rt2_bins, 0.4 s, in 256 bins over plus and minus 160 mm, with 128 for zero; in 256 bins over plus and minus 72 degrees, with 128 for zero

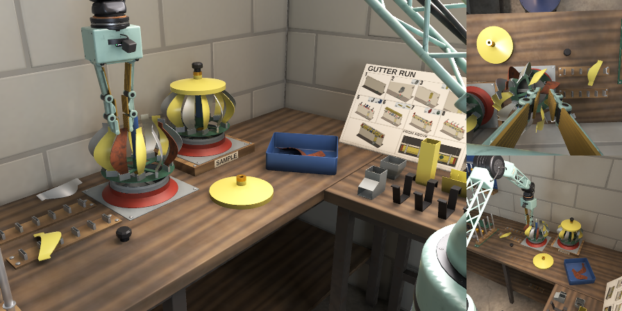R 928 17 1007, -1 0 -100, 17 99 0, 22. Base. Camera -42 624 1371, 64 -67 -38, -73 -69 -1

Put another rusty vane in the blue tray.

0 128 128 156 128 128 128 239 128 128 128
